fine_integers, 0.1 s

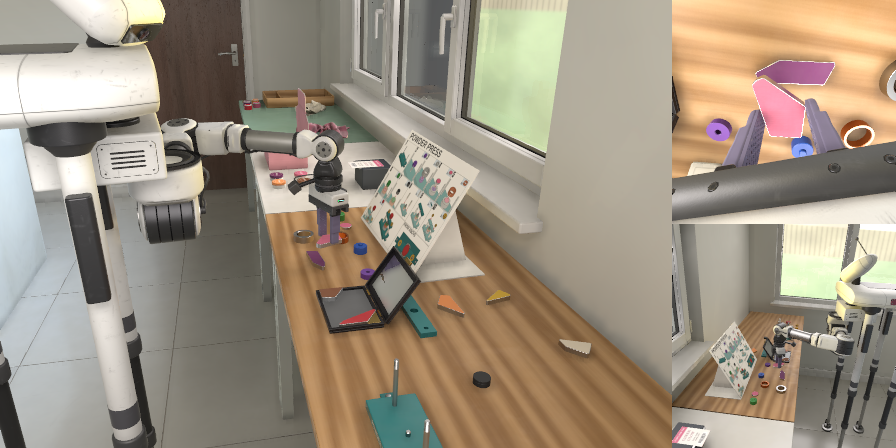R 612 172 78, 0 0 -100, -22 97 0, 45. Base. Camera 205 -1015 617, 31 87 -38, 94 -34 0
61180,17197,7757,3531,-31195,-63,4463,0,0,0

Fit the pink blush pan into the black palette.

60673,10099,7710,2909,-31211,-30,3971,-8,19,0
